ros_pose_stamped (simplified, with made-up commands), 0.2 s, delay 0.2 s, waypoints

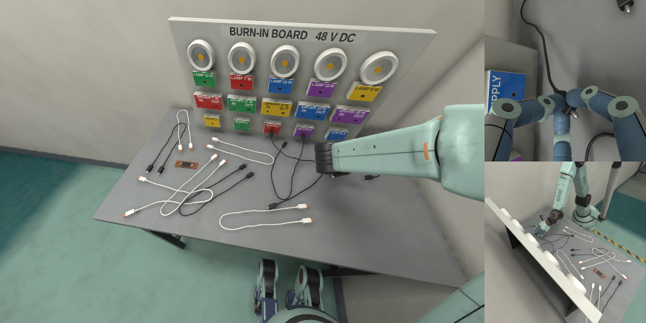R 496 -62 852, 60 -45 -66, -51 41 -76, 7, tips 0 -9 143, 12 3 144, -13 3 144. Base. Head 10 54. Camera 74 223 1323, 58 10 -80, 17 -99 0
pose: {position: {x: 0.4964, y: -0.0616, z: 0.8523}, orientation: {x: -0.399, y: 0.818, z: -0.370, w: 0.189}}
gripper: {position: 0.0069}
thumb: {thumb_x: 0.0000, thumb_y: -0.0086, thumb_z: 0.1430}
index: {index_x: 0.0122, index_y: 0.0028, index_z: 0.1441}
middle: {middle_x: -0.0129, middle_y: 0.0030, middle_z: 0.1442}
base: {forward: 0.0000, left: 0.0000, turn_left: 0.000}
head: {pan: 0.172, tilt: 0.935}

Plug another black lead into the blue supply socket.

pose: {position: {x: 0.4573, y: -0.0638, z: 0.8541}, orientation: {x: -0.358, y: 0.842, z: -0.369, w: 0.164}}
gripper: {position: 0.0000}
thumb: {thumb_x: 0.0000, thumb_y: -0.0054, thumb_z: 0.1410}
index: {index_x: -0.0008, index_y: -0.0004, index_z: 0.1379}
middle: {middle_x: 0.0001, middle_y: -0.0001, middle_z: 0.1380}
base: {forward: -0.0004, left: 0.0001, turn_left: 0.000}
